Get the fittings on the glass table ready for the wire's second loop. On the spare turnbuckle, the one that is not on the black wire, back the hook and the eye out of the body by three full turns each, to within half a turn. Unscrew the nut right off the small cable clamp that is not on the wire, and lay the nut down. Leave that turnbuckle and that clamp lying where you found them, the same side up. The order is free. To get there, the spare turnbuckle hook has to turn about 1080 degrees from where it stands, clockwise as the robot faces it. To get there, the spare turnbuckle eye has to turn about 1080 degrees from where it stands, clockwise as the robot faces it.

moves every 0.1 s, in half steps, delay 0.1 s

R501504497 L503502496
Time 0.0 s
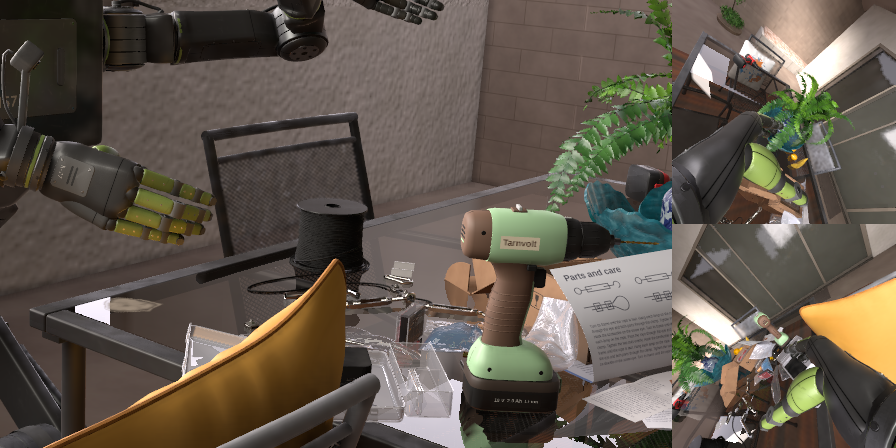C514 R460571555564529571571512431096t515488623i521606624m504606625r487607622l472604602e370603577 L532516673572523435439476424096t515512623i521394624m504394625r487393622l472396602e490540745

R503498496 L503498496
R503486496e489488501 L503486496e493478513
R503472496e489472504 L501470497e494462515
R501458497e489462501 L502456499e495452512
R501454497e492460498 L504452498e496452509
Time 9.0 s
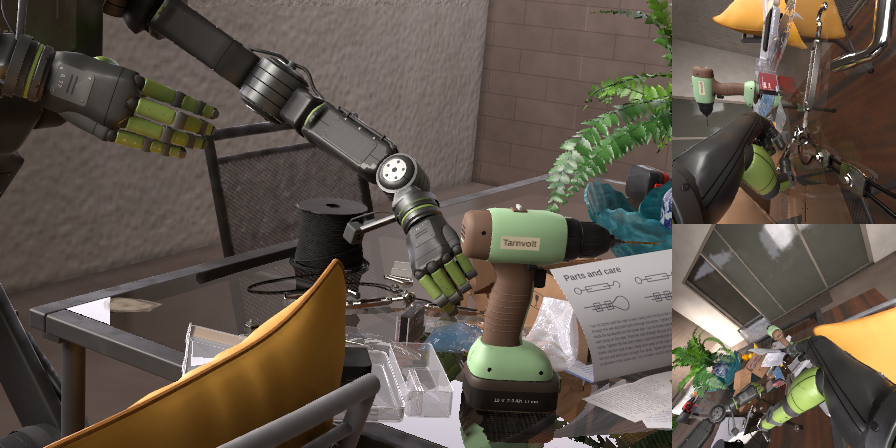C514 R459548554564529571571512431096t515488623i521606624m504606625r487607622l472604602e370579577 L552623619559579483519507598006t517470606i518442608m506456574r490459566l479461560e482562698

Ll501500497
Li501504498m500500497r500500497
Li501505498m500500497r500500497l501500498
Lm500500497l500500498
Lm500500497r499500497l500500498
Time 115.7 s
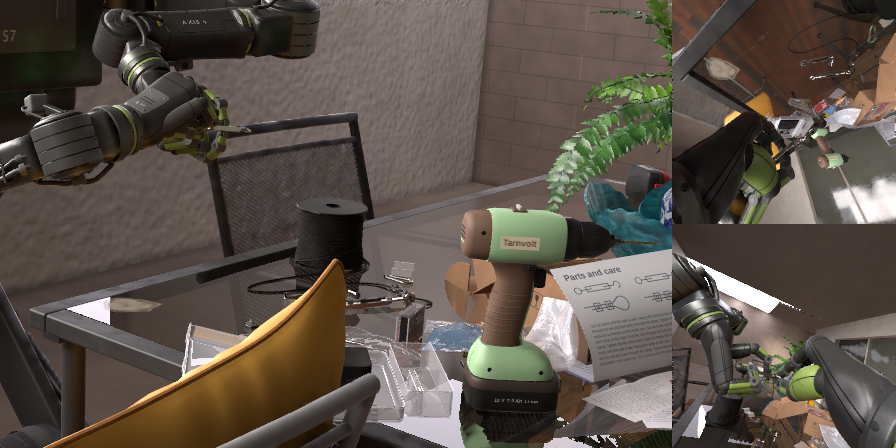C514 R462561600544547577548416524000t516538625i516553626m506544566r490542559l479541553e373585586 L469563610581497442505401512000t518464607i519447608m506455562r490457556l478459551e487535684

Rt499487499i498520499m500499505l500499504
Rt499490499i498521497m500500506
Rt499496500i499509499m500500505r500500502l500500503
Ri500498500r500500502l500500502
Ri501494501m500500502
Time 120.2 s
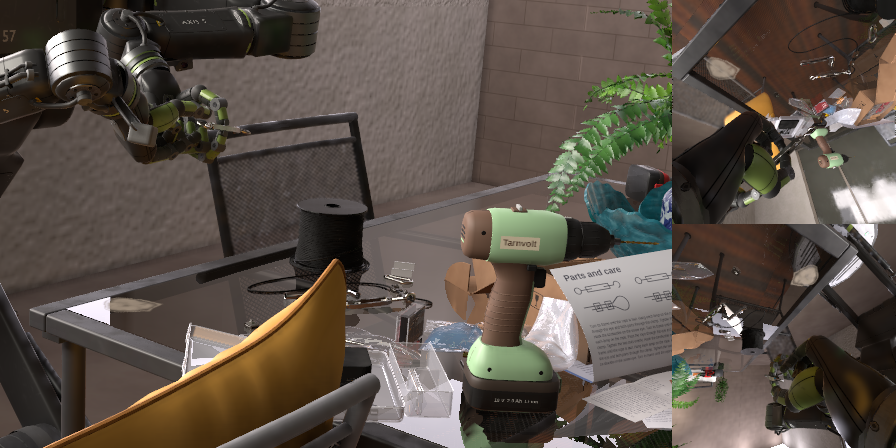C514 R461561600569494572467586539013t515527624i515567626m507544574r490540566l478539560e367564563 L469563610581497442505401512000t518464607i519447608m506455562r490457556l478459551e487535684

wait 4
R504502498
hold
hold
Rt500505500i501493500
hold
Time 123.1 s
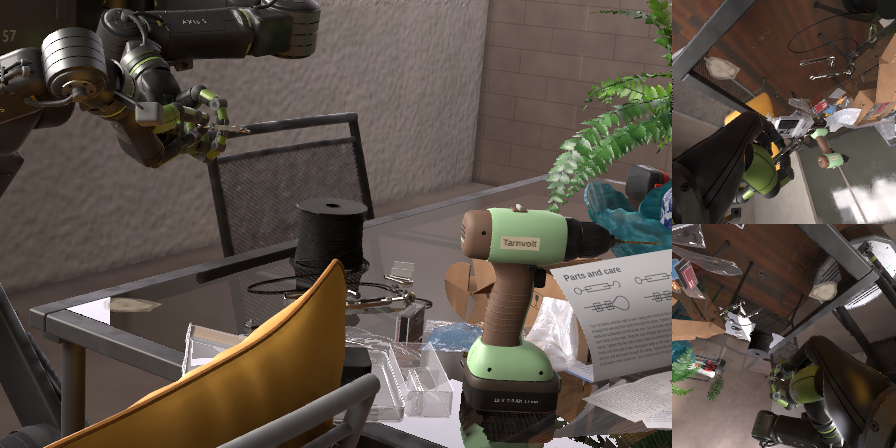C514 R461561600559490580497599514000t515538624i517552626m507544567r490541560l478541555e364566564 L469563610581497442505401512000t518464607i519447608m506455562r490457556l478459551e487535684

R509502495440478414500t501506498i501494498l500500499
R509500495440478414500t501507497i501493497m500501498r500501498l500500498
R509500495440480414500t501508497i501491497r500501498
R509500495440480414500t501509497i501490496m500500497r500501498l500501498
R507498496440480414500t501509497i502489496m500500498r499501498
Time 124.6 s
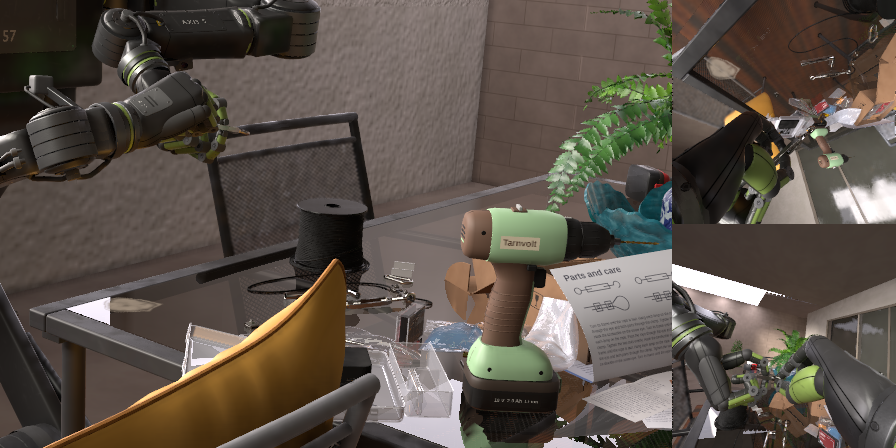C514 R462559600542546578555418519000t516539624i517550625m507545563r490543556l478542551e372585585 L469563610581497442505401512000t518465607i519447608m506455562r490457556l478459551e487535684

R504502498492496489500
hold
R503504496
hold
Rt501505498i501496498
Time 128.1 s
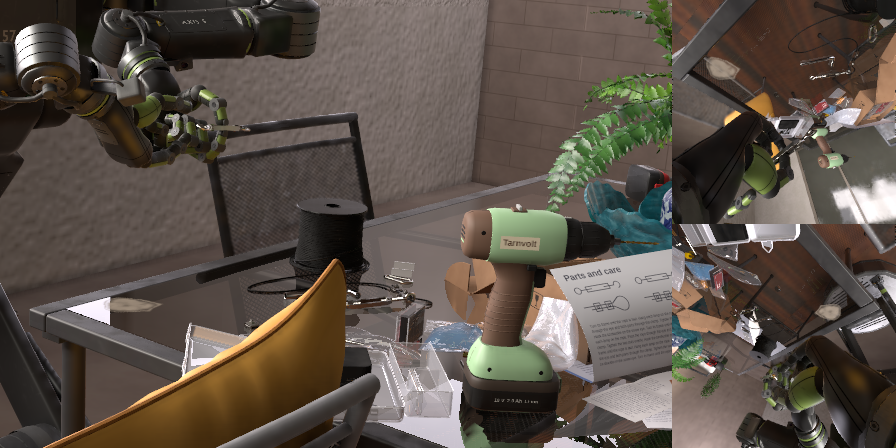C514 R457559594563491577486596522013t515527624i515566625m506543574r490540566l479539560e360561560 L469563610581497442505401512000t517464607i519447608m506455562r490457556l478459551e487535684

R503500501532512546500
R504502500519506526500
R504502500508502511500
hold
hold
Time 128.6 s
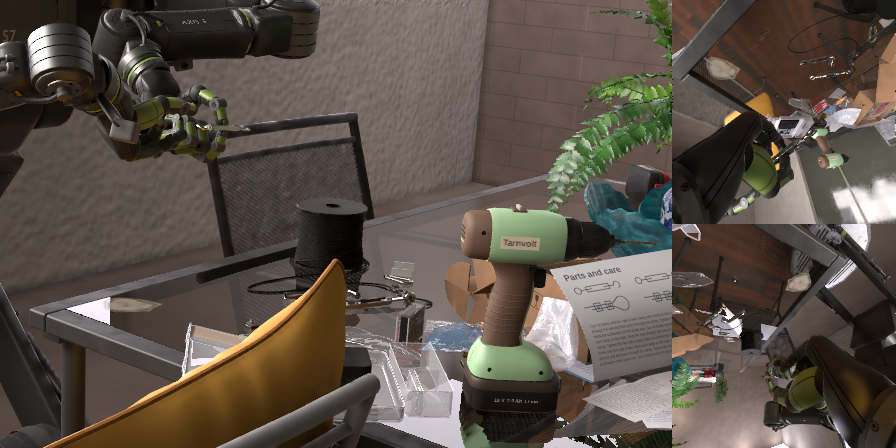C514 R457559594569495572466585539013t515527624i515566625m506543574r490540566l479539560e363560560 L469563610581497442505401512000t517464607i519447608m506455562r490457556l478459551e487535684

R508508502496498493500
R513512507492498489500
R517510514
R519508517
R516508516
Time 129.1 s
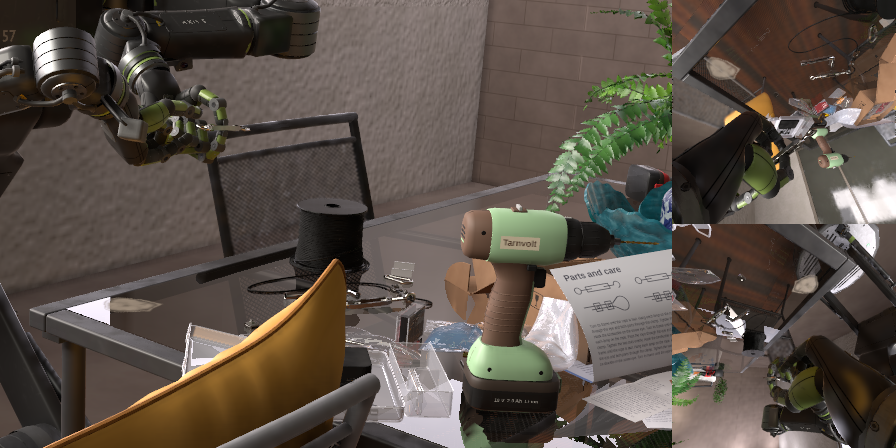C514 R459561597568494573470589535013t515527624i515566625m506543574r490540566l479539560e364561561 L469563610581497442505401512000t517464607i519447608m506455562r490457556l478459551e487535684

R515506515
R512506509
R510506506
hold
hold
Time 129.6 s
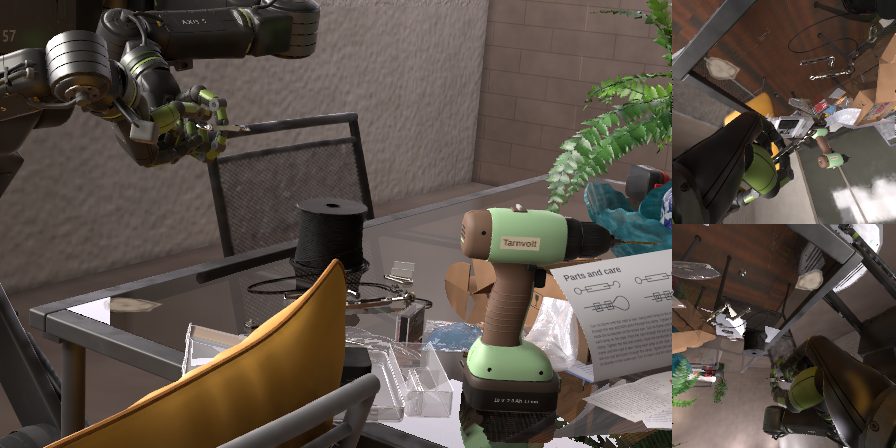C514 R461561600568494573470589535013t515527624i515566625m506543574r490540566l479539560e366562562 L469563610581497442505401512000t517464607i519447608m506455562r490457556l478459551e487535684

R504502500
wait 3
Rt500505500i500496500
hold
Ri500496500
Rt500504500i500496500
Rt500504500i500496500
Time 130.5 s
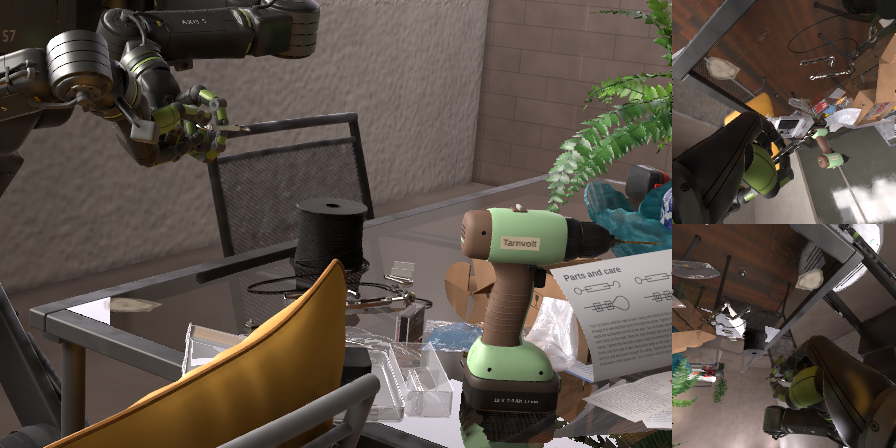C514 R461561600568494573470589535005t515532624i515562625m506543574r490540566l479539560e366562562 L469563610581497442505401512000t517464607i519447608m506455562r490457556l478459551e487535684

Rt500504500i500495500
Rt500504500i500495500
Rt500504500i500495500
Rt500504500i501495500
Rt500504500i501495500
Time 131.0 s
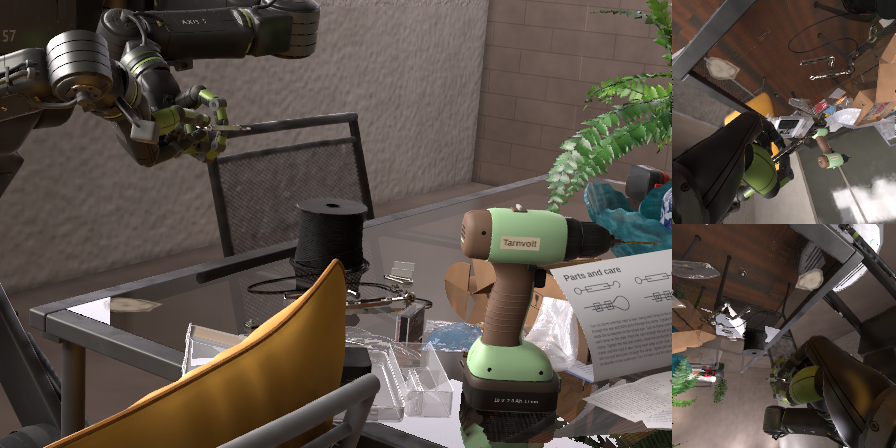C514 R461561600568494573470589535000t515538624i516555626m506543574r490540566l479539560e366562562 L469563610581497442505401512000t517464607i519447608m506455562r490457556l478459551e487535684

Rt500505500 Lt502488493i502511493
Rt501503498i501496498m500500499l500500499
Rt501507497i501492497m500500497r500501498l500500498
Rt502511496i502489495r500500497l501500497
Rm500500497
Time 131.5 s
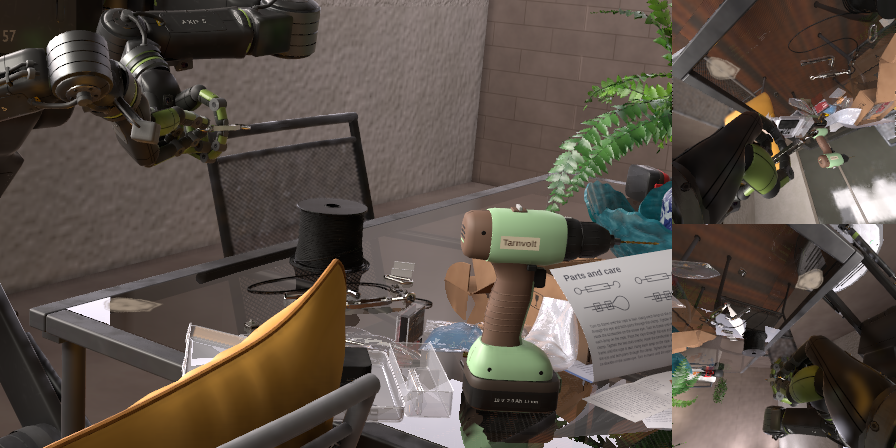C514 R461561600568494573470589535000t515540624i517552625m506543572r490541564l479539558e366562562 L469563610581497442505401512000t518464606i520448608m506455562r490457556l478459551e487535684

Rm500500497r500500497l501501497
Ri501490496m500500497r500500497
Rm500500497l500500498
Rm500500497r500500497l500500498
hold
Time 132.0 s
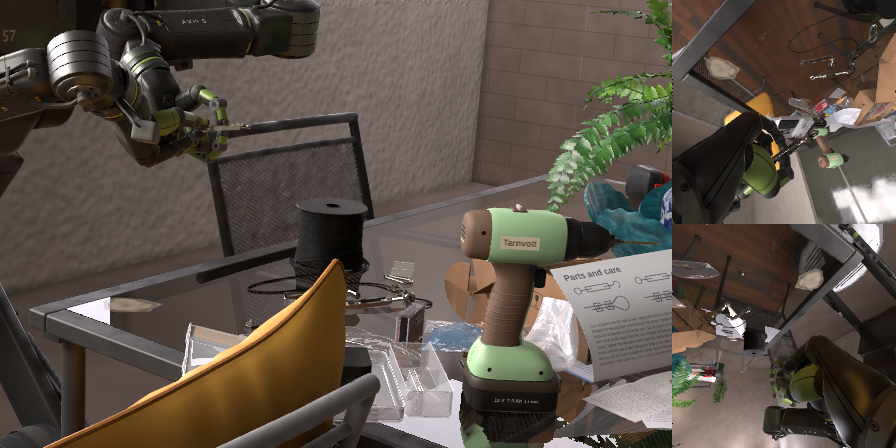C514 R461561600568494573470589535000t515541624i517552625m506544568r490540561l479539555e366562562 L469563610581497442505401512000t518464606i520448608m506455562r490457556l478459551e487535684

Rm500500497r500501497l500501498
hold
R504504498496498493500m500500497r500501498l500501498
R504504495488494482500
R506504494475490463500
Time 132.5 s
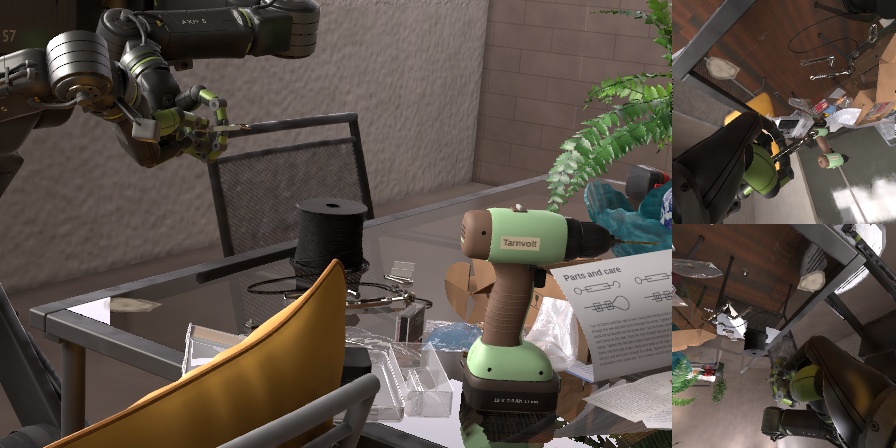C514 R461561600566493575475592531000t515541624i517552625m506544564r490541557l478541552e366562562 L469563610581497442505401512000t517464606i520448608m506455562r490457556l478459551e487535684

R508504493459486442500m500501499r500501499l500501499
R508504493448482426500
R508502493443480417500
R508502493441480416500r499501499
R508500493441482416500
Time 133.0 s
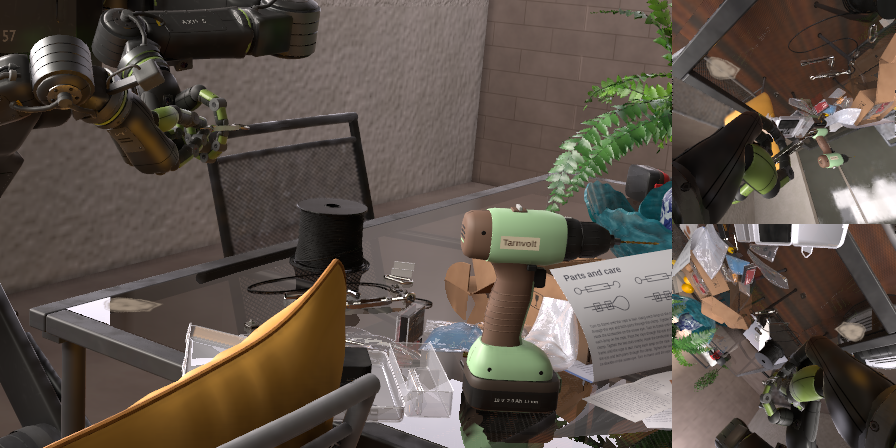C514 R462562600546493589539591487000t515541624i517552625m506545563r490542556l478542551e359567564 L469563610581497442505401512000t518464606i520448608m506455562r490457556l478459551e487535684

R509500495441482416500
R509498495441480416500
R509498495442480415500
R507498496442480415500
R505498497441480416500
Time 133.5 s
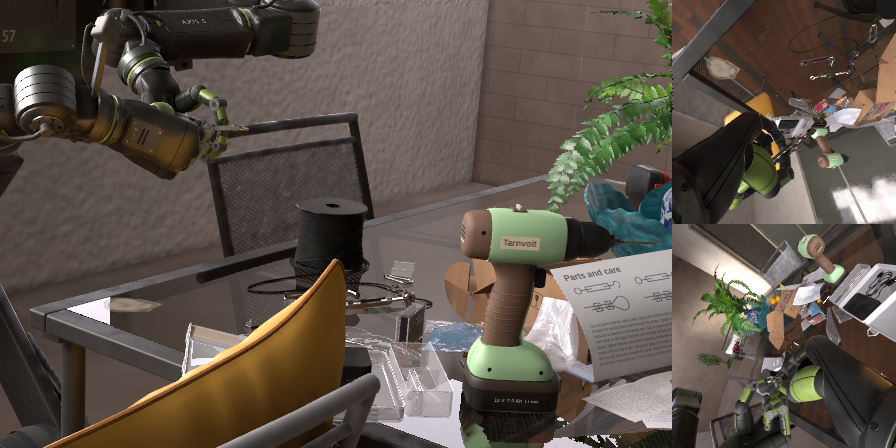C514 R462561600529514594592521468000t515541624i517552625m506545563r490543556l478542551e357577572 L469563610581497442505401512000t518464606i520448608m506455562r490457556l478459551e487535684

R505496497441480416500
R504498498440480414500
R502498499440480414500
R502498499442480418500
R500500500444480421500
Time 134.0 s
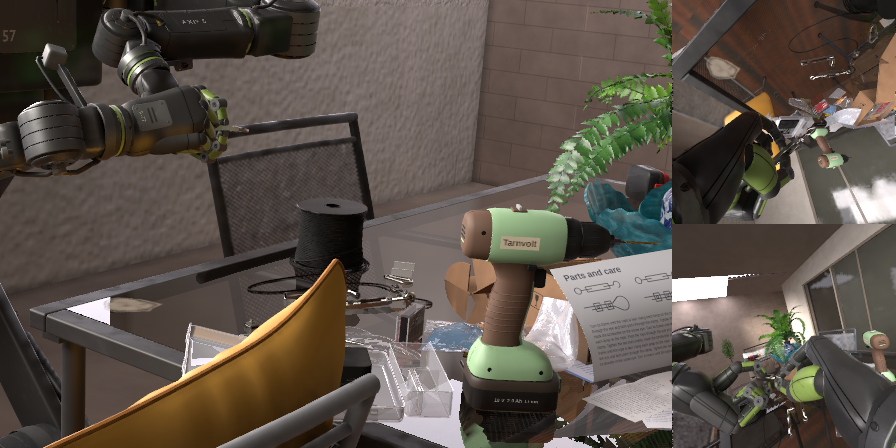C514 R462560600534540585578437498000t515541624i517552625m506545563r490543556l478542551e365584582 L469563610581497442505401512000t518464607i520448608m506455562r490457556l478459551e487535684

R500500500452482433500
R502500499467488452500 Lt502488493
R504502498481494474500
R504504498492498489500
hold
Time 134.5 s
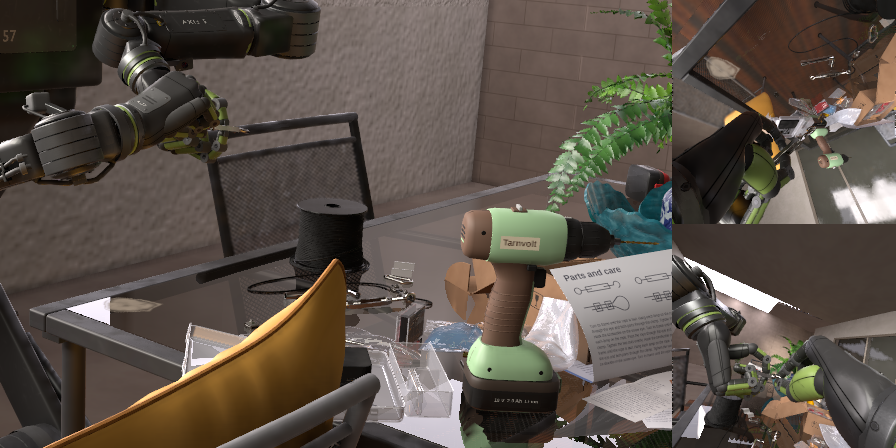C514 R462560600544547577547415524000t515541624i517552625m506545563r490543556l478542551e372584585 L469563610581497442505401512000t518464607i520447608m506455562r490457556l478459551e487535684

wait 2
Rt501505498i501495498
Rt500501500i500500501
Rt500498500i500502500
Rt500496500i499504500
Rt500490499i499511498m500499503r500499502l500499501
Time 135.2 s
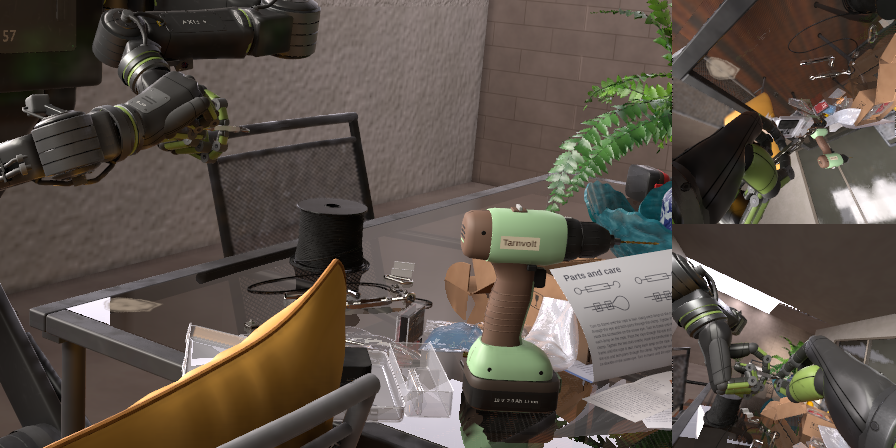C514 R462560600544547577547415524000t515538625i517553626m506545563r490543556l478542551e372584584 L469563610581497442505401512000t518464607i520448608m506455562r490457556l478459551e487535684

Rt500488499i498517498m500500506r501497503l501497503
Ri499515498m500499504r500498506l500499504
Rt500496500i499507500m500500507r500499504l501499503
Ri500500501l500501504
Rt500502501m500500505r500500502l501499504
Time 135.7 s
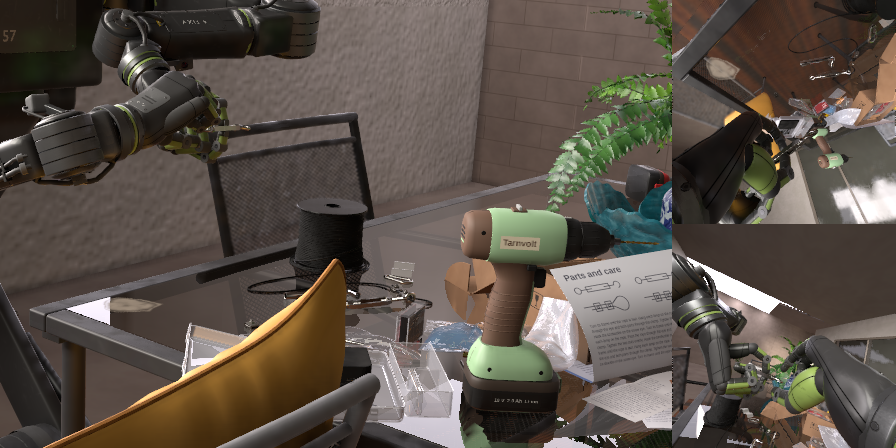C514 R462560600544547577547415524015t515526624i515568625m506543570r490540561l478540555e372584584 L469563610581497442505401512000t518464607i520448608m506455562r490457556l478459551e487535684

Rr500500502l501499504
Rt500501500m500500502r500500502
R503502496r500500502
R502502495r500500502
R498502488504500507500r500500502
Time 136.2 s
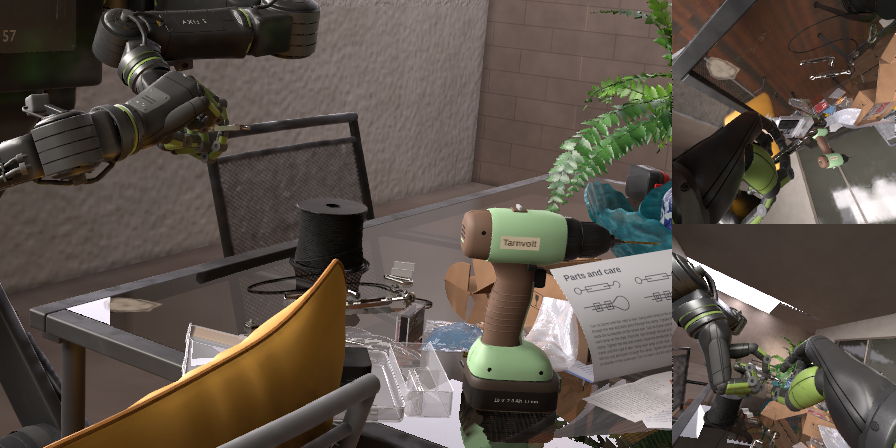C514 R462560600544547577547415524013t515528624i515567625m506543574r490540564l479539559e372584584 L469563610581497442505401512000t518464607i520448608m506455562r490457556l478459551e487535684

R491500480512504518500
R491500475525510537500 Lt503488493i501510494
R495502478541514559500e439498476
R499504485552518574500
R500508488557520580500
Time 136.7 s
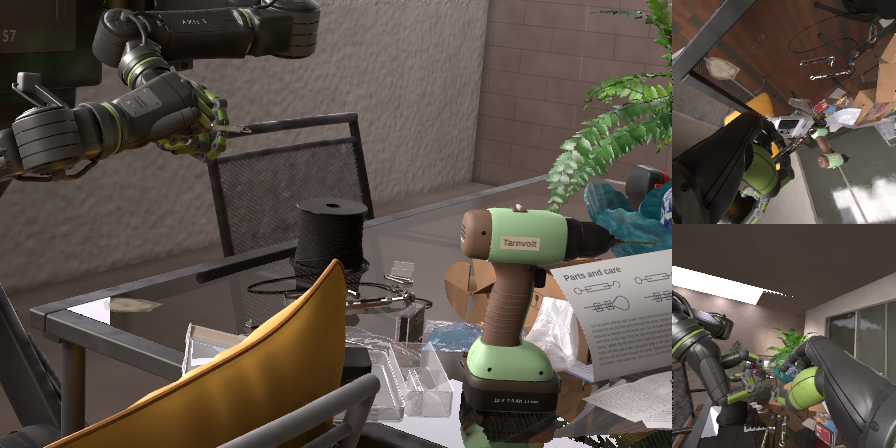C514 R459559595535542584575434501013t515527624i515567625m506544574r490540566l479539559e363582579 L469563610581497442505401512000t519464607i519447608m506455562r490457556l478459551e487535684

R501508490559522584500
R501508493560522586500
R500508496559522584500
R500508496559522584500
R500508496560522586500
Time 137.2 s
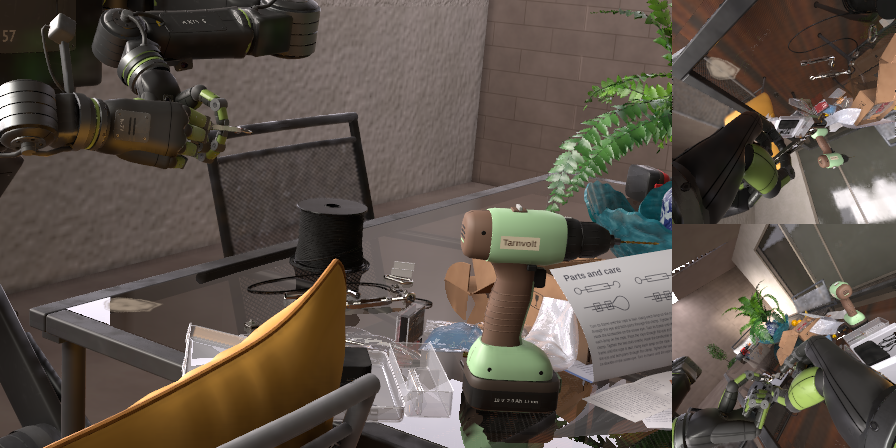C514 R458560594529517594594515468013t515527624i515567625m506544574r490540566l479539559e352573568 L469563610581497442505401512000t519464606i519447608m506455562r490457556l478459551e487535684

R501508497559522584500
R499508498559520584500
R500506500560520586500
R500506500560522586500
R498504501558522585500
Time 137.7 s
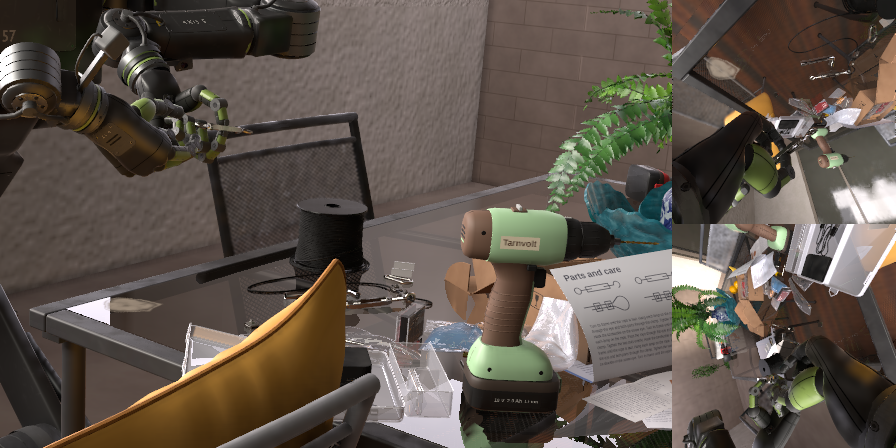C514 R457560594545493589543589485013t515527624i515567625m506544574r490540566l479539559e355563561 L469563610581497442505401512000t519464606i519447608m506455562r490457556l478459551e487535684

R498502501557520583500
R501502502555518580500
R501502502548516567500
R503500501532512546500
R503500501519506526500
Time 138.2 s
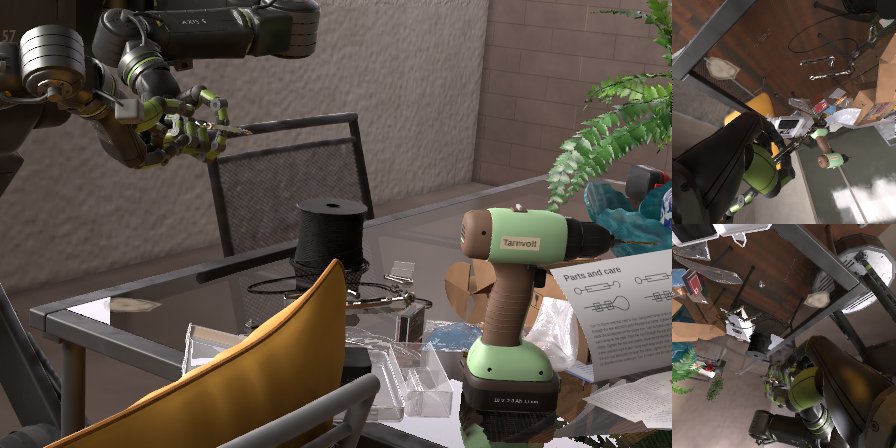C514 R457560594566492575477592530013t515527624i515567625m506544574r490540566l479539559e361558559 L469563610581497442505401512000t519464607i519447608m506455562r490457556l478459551e487535684

R503502501508502511500
hold
hold
R507502505
R511500512
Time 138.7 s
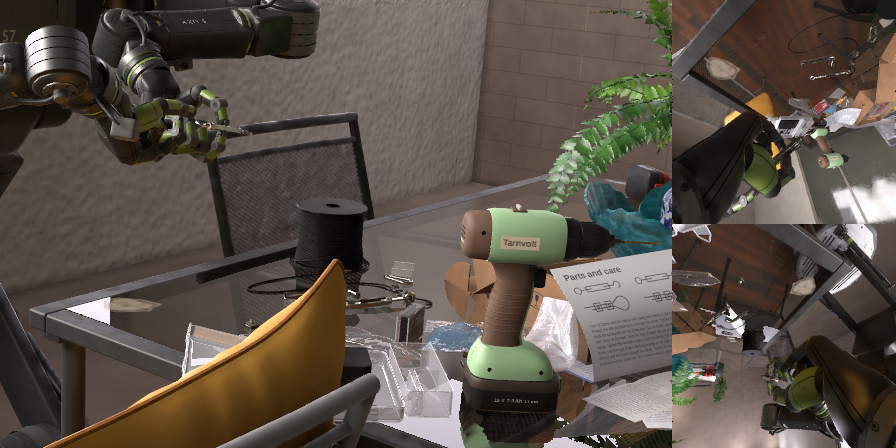C514 R457560595568494573470588536013t515527624i515567625m506544574r490540566l479539559e362558559 L469563610581497442505401512000t519464607i519447608m506455562r490457556l478459551e487535684

R514502517
R517506518
R516508516
R514506513
R512504509
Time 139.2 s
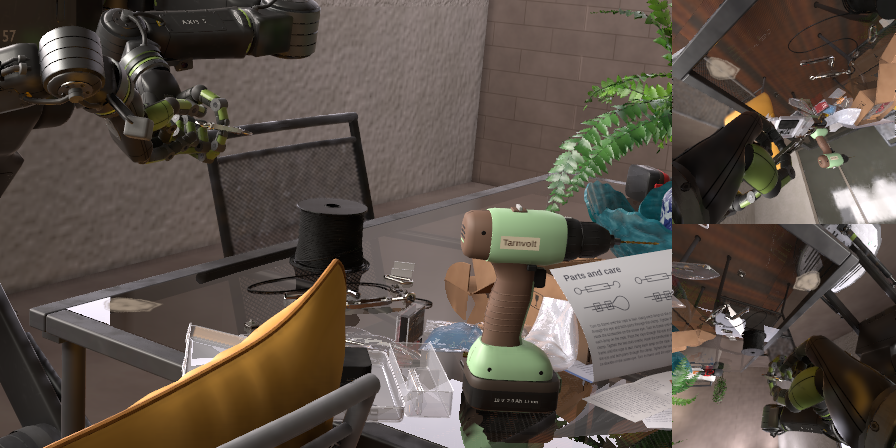C514 R460560599568494573470589535013t515527624i515567625m506544574r490540566l479539559e364559560 L469563610581497442505401512000t519464607i519447608m506455562r490457556l478459551e487535684

R511504508
hold
Lt500488493i502511493
R504504498
hold
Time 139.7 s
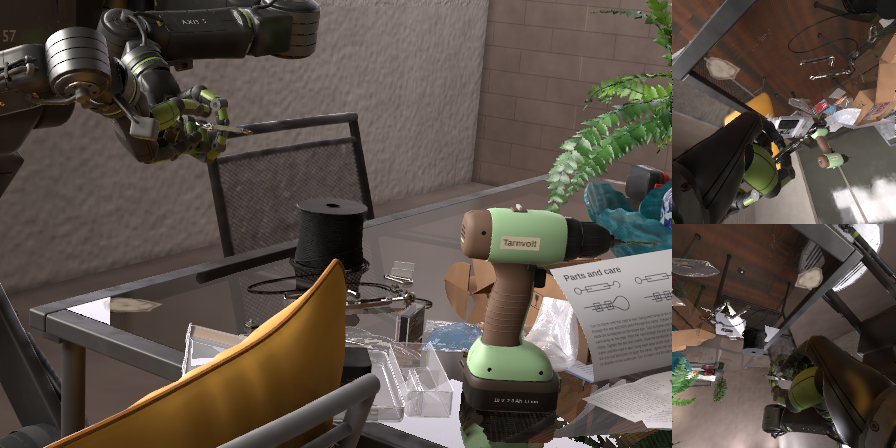C514 R461560601568494573470589535013t515527624i515567625m506544574r490540566l479539559e365559560 L469563610581497442505401512000t519464606i520447608m506455562r490457556l478459551e487535684

Rt500505500i500496500
hold
Ri500496500
Rt500504500i500496500
Rt500504500i500496500
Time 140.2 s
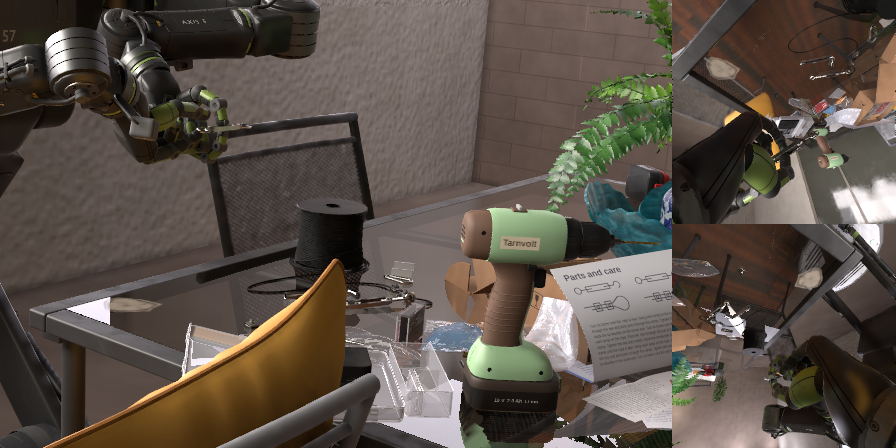C514 R461560601568494573470589535005t515533624i515562625m506544574r490540566l479539559e365559560 L469563610581497442505401512000t518464606i520447608m506455562r490457556l478459551e487535684

Rt500504500i501495500
Rt500504500i500501500
Rt500504500i500501500
Rt500504500
Rt500504500
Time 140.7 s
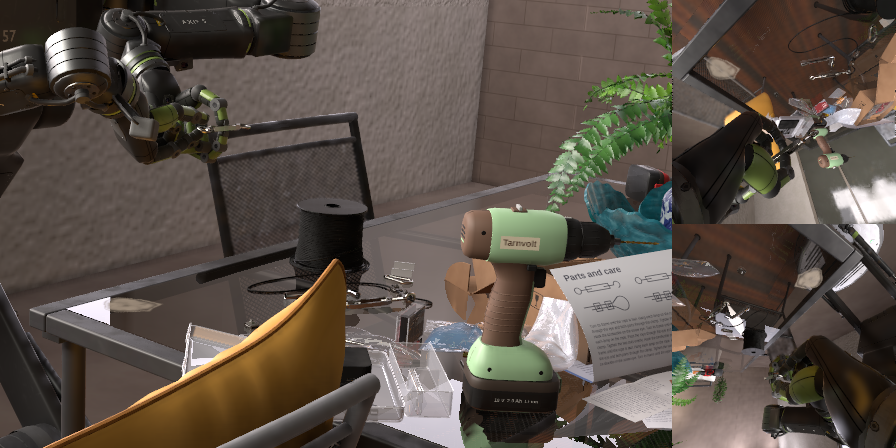C514 R461560601568494573470589535000t515539624i516561626m506544574r490540566l479539559e365559560 L469563610581497442505401512000t518464606i520447608m506455562r490457556l478459551e487535684

Rt500504500
Rt500501499i500497499
Rt500506498i501491498m500500498r500501498l500501499
Rt501509496i502487496m500500497r500500497l500500497
Rt501510497m500500497l501500497
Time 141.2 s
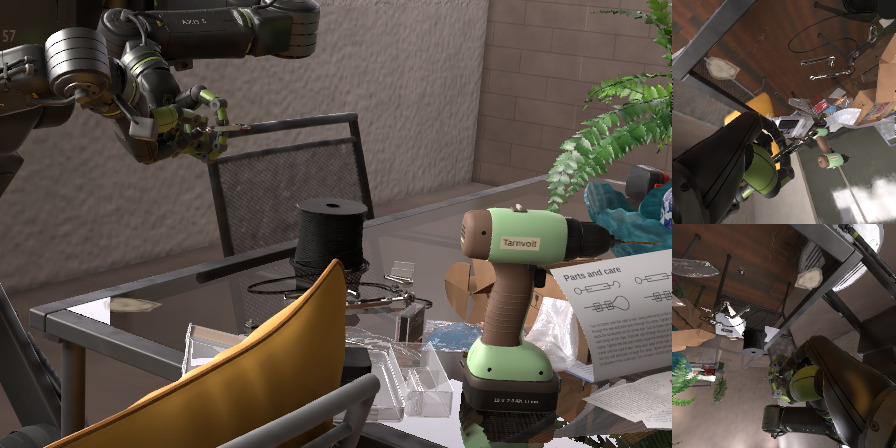C514 R461561601568494573470589535000t515542624i516558625m506544573r490540564l479539558e365559560 L469563610581497442505401512000t518464606i520447608m506455562r490457556l478459551e487535684

Rm500500497r500500497l501500497
Rm500500497r500500497l501501497
Rt501510496m500500497
Rt501506498i501495499m500500497r500500497l500500498
Rt501503499i500498500m500500497l500500498
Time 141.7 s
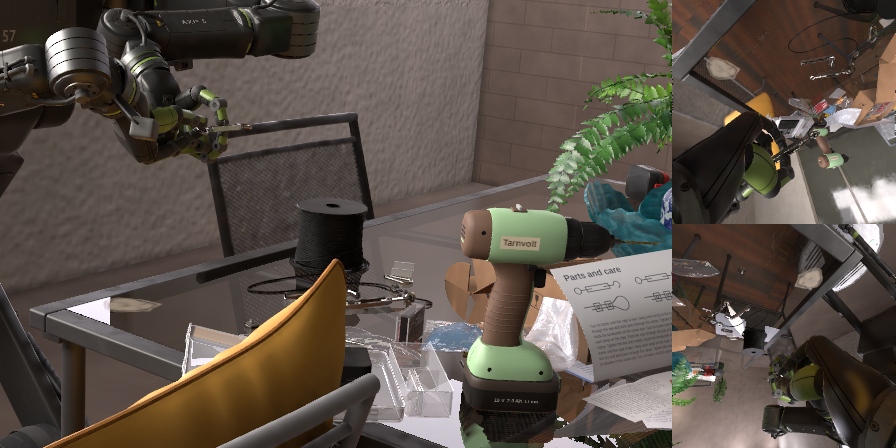C514 R461560601568494573470589535000t515543624i516557625m507544568r490540560l479540554e365559560 L469563610581497442505401512000t518464606i520447608m506455562r490457556l478459551e487535684

Rm500500497r500501498l500501499
Ri500497499
R504504500499500498500m499500500r500502500
R504504500492496489500
R505504497481494474500
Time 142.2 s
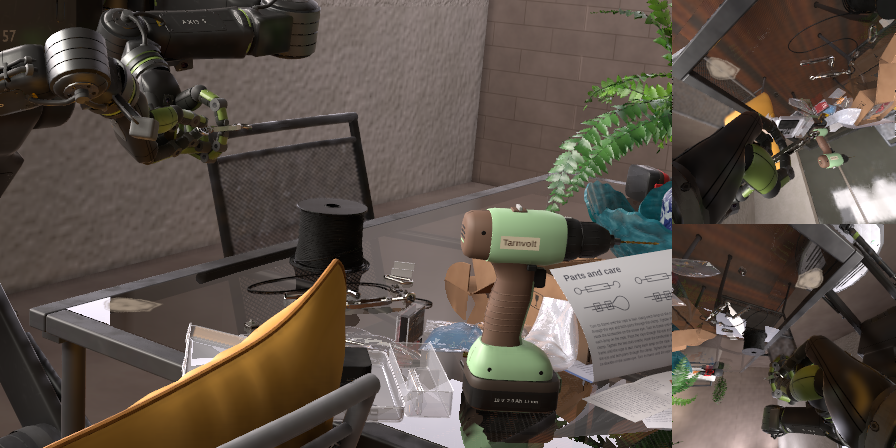C514 R461561601567493574473591533000t515542624i516558625m506544566r490542559l479541553e365560560 L469563610581497442505401512000t518464606i520447609m506455562r490457556l478459551e487535684

R507504496467488452500e465502494
R509504495452484433500
R509504495446482422500t501505499i500496499m501500500l500500501
R509502495443480417500t501505498
R509500495441478416500t501504499
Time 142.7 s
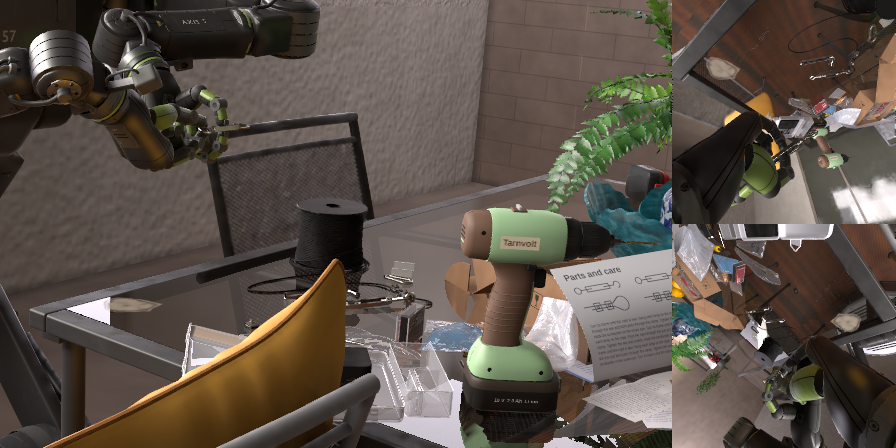C514 R461561600549491587532594492000t516543624i516558625m507544566r490542559l479541554e358564561 L469563610581497442505401512000t518464606i520447609m506455562r490457556l478459551e487535684

R510500497441480416500t501505498i501495498
R510500497441480416500t500505498i501493498m500500499l500500499
R510498497441480416500t500506498m500500498r499500499
R508496498441480416500t500507498i501492498r499501498l500501498
R505498497441480416500t500508497i501492497m500501498
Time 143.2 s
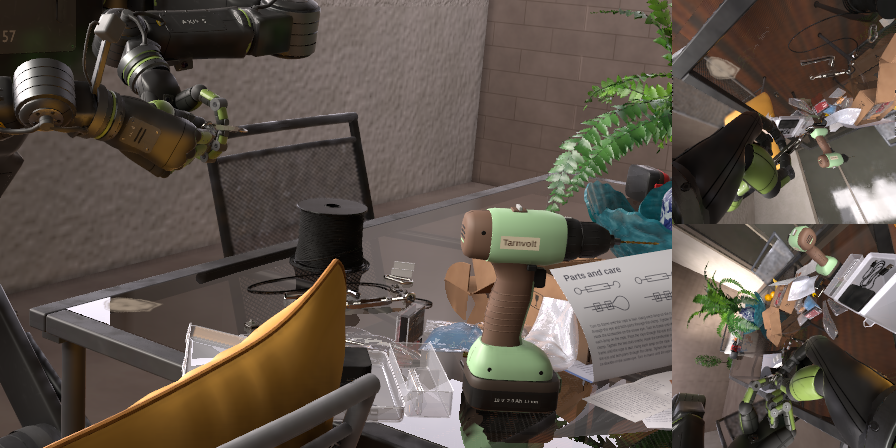C514 R462560600530512595590530468000t516544623i516556625m507544565r490542558l478541553e355573568 L469563610581497442505401512000t519464606i520447609m506455562r490457556l478459551e487535684

R505498497441480416500t501508497i502491497r500501498l500501498
R504496500441480416500
R504496500441480416500t501509497m500500499
R502498499441480416500
R500498500444480419500t502509497
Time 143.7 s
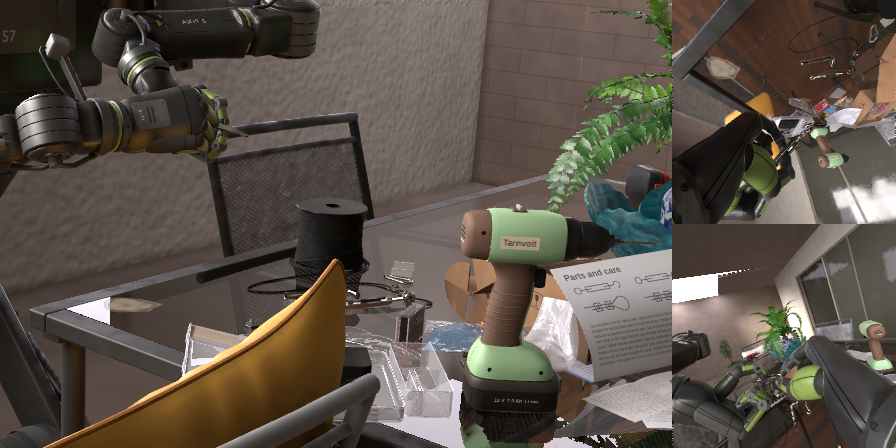C514 R462560600533539586582444494000t515544624i517555625m507545563r490543556l478542551e363583579 L469563610581497442505401512000t519464607i520447609m506455562r490457556l478459551e487535684

R500500500447480424500
R502500499459486442500 Lt501489494i501512492
R502502499473490462500
R502502499486494483500
hold
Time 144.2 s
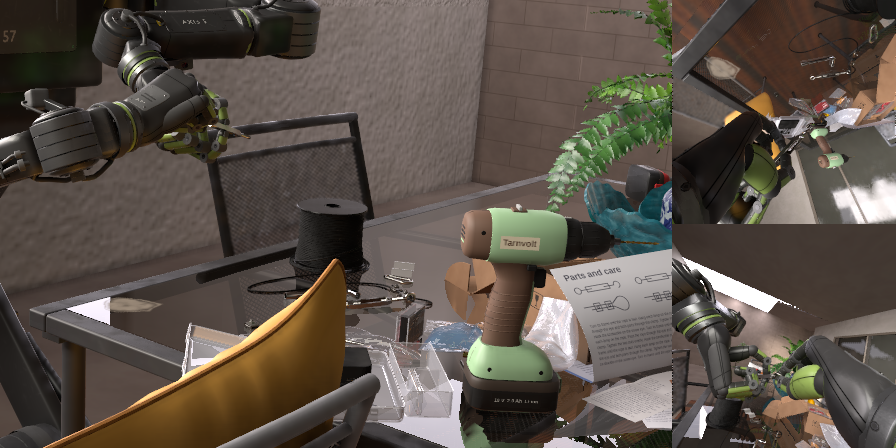C514 R462559600544547577548416525000t516544624i517555625m507545563r490543556l478542551e371584583 L469563610581497442505401512000t519464607i520447609m506455562r490457556l478459551e487535684

R504502498500500500500
hold
Rt501507497i500494498
Rt500503499i500498499
Rt500499500i500501500
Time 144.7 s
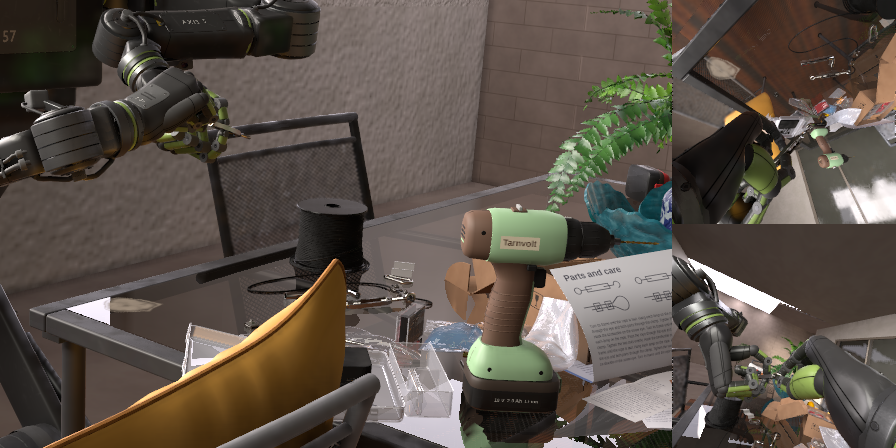C514 R462559600544547577547416525000t516544624i516555625m507545563r490543556l478542551e371584583 L469563610581497442505401512000t519465607i520448609m506455562r490457556l478459551e487535684

Rt500497500i500503500
Rt500495500i500505500
Rt500485499i499512500m500498503r500498503l501498502
Rt500484499i499508500m500498505r500497504l500499503
Rt500486499m499499508r500498506l501498506
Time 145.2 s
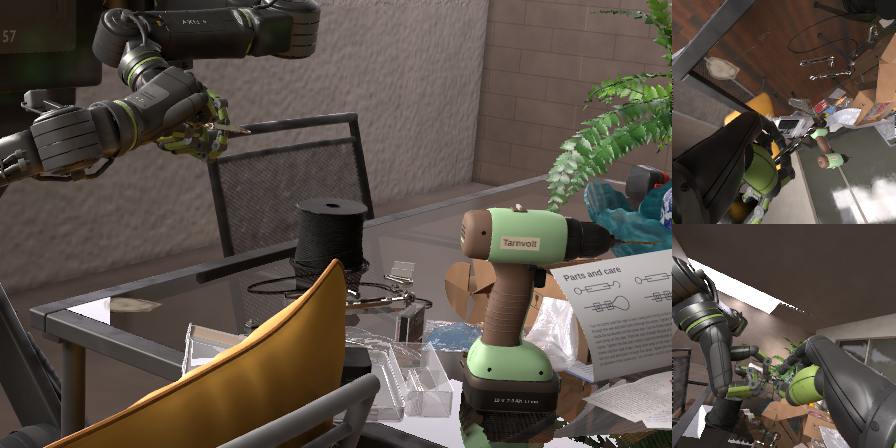C514 R462559600544547577548416525009t515530624i516566625m507543566r490541559l478541553e371584583 L469563610581497442505401512000t519464606i520448608m506455562r490457556l478459551e487535684

Rt500496501l500499503
R503504496t500501501m500500503r500500503l501498503
R500504491501500502500t500503501i499500501m500500502r500500502l501499503
R495502482508504511500m500500502r500500502
R491500475519506526500m500500502r500500502e455500484
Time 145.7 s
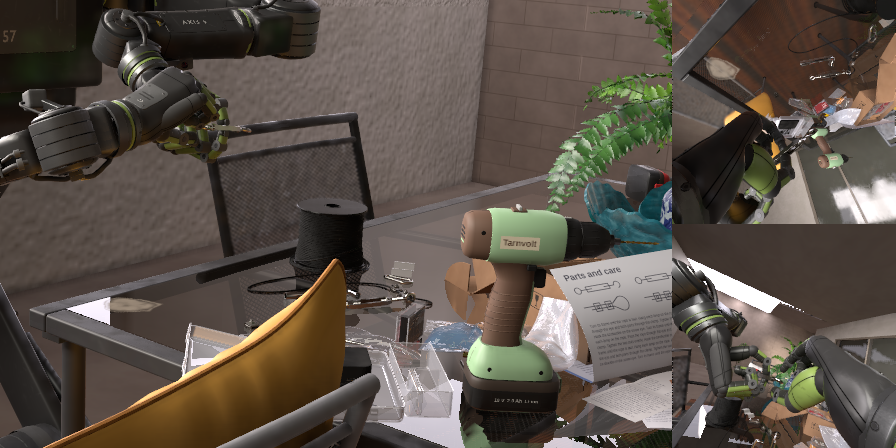C514 R461559599543547577551417522013t515527624i515567626m506543572r490540564l479539558e370584582 L469563610581497442505401512000t519464606i520448608m506455562r490457556l478459551e487535684

R492500477533512548500m500500502r500500502
R495502482546516568500m500501502l500500501
R500506487555520580500
R501508490558522582500
R502508492559522584500
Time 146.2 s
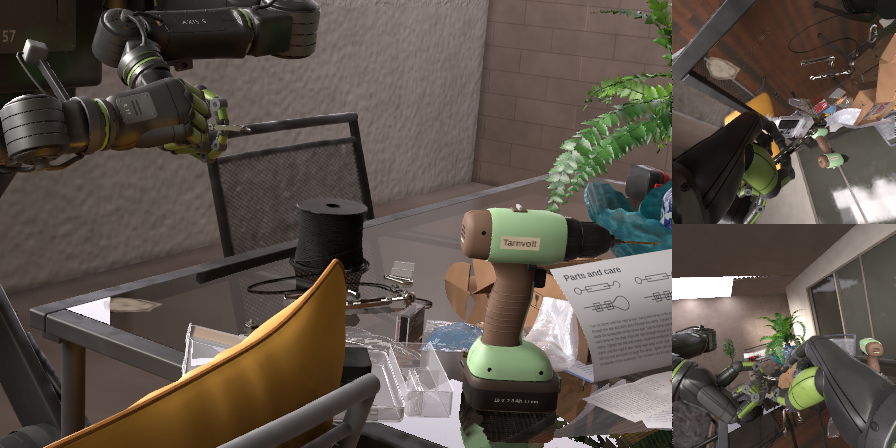C514 R458559595530533589591462484013t515527624i515567626m506544574r490540566l479539560e357580574 L469563610581497442505401512000t519464607i520448609m506455562r490457556l478459551e487535684

R501508493560522586500
R502508495559522584500
R501510497559522584500
R501508497559522584500
R499508498560522586500
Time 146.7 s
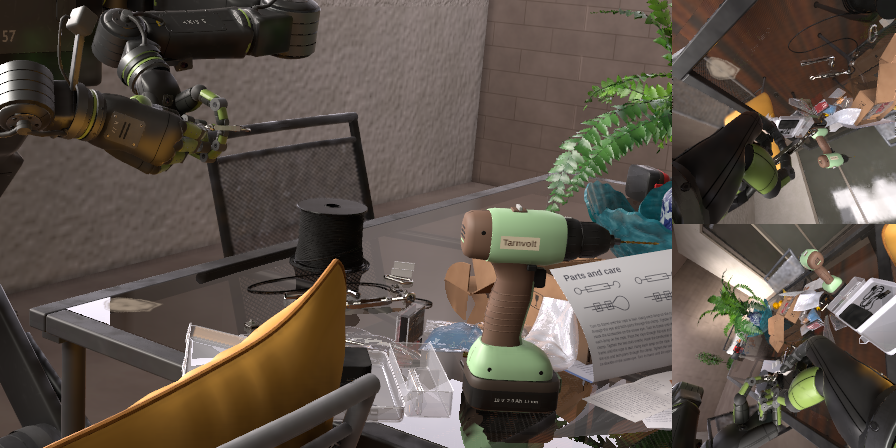C514 R457559594534506594580550468013t515527624i515567626m506544574r490540566l479539560e351568564 L469563610581497442505401512000t519465607i520448609m506455562r490457556l478459551e487535684

R499508498560520586500
R497506499560520586500e499454473
R498504501559522584500
R499502503558522585500
R501502502557520583500
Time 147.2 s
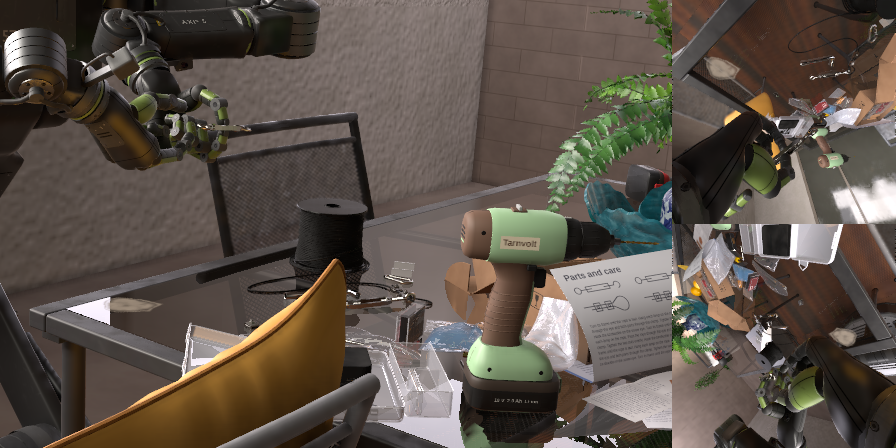C514 R457559594555490583512599503013t515527624i515567626m506544574r490540566l479539560e355558558 L469563610581497442505401512000t519465607i520448609m506455562r490457556l478459551e487535684

R501502502553518576500
R501502502541514558500
R503500501526508536500
R504502500511504517500
R504502500503500505500
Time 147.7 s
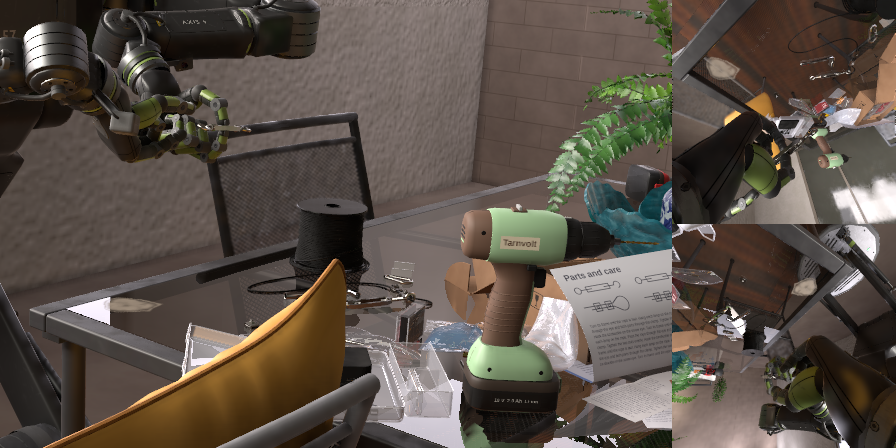C514 R456559595568494573470589535013t515527624i515567626m506544574r490540566l479539560e360555557 L469563610581497442505401512000t519465607i520448609m506455562r490457556l478459551e487535684

hold
hold
R510508501
R516510505
R518510513
